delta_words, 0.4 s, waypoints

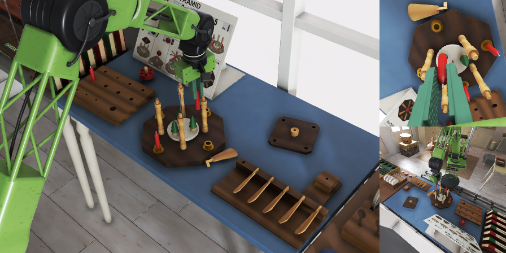R -40 976 1169, -1 100 0, -81 0 -59, 12. Base. Camera 1950, -4 68 73, 100 6 0

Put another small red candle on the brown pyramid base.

R right 22 down 90 near 21 ccw 9 close 12 B500500500
